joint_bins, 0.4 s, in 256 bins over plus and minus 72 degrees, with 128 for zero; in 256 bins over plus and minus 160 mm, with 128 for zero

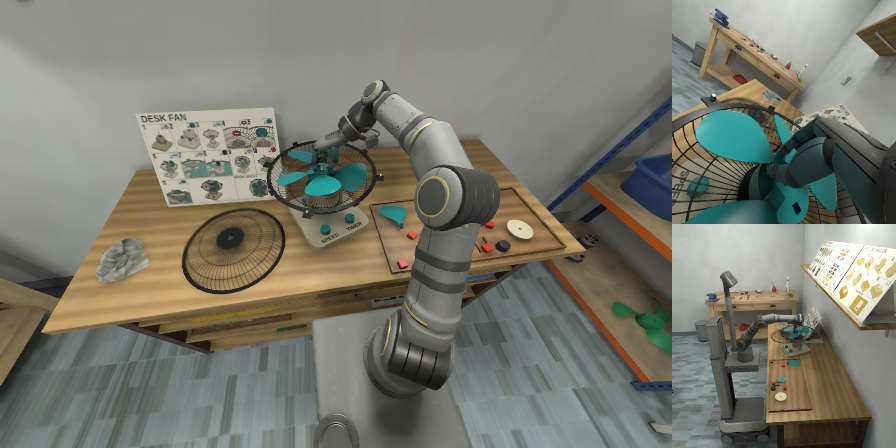R joints 27 32 37 70 29 83 -77, 496 113 210, -16 18 -97, 15 98 16, 4, tips 14 28 104, 14 51 105, 6 38 53. Torso joints 492. Base. Head -9 53. Camera 13 148 607, 60 -9 -79, -15 -99 0

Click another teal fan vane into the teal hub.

126 123 127 131 123 124 128 0 128 128 128 128 128 128 128 128 128 128 128 128 128 128 128
